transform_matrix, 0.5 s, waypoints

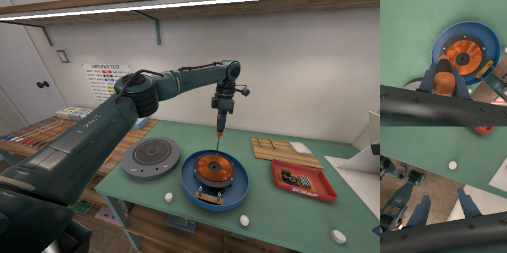R 367 -310 175, -1 -1 -100, 64 -77 0, 54. L 588 77 216, 0 1 -100, -94 -35 0, 29. Base. Camera 114 32 481, 80 30 -51, 35 -94 0
right matrix: 0.772 0.636 -0.010 0.367 0.636 -0.772 -0.007 -0.310 -0.012 -0.001 -1.000 0.175; gripper: 0.054
left matrix: 0.346 -0.938 -0.004 0.588 -0.938 -0.346 0.006 0.077 -0.007 0.002 -1.000 0.216; gripper: 0.029
base: 0.000 0.000 0.000

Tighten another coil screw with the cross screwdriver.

left matrix: 1.000 -0.031 -0.004 0.586 -0.031 -0.999 0.009 0.074 -0.004 -0.009 -1.000 0.217; gripper: 0.000
